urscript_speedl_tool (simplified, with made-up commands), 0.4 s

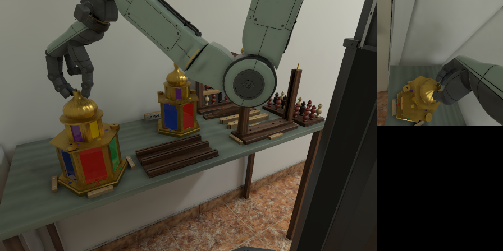R -281 166 552, 0 100 0, -97 0 23, 28, tips 20 32 148, 30 80 150, 9 79 150, -13 49 79. Base. Camera 423, 0 43 90, 100 1 0

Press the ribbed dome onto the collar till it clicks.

speedl(in_tool([0.000, 0.000, 0.021, 0.00, 0.00, 0.00]), a=5)
rq_move(194)
set_thumb([0.000, 0.000, 0.000])
set_index([0.000, 0.000, 0.000])
set_middle([0.000, 0.000, 0.000])
set_ring([0.000, 0.000, 0.000])
set_base([0.000, 0.000, 0.000])
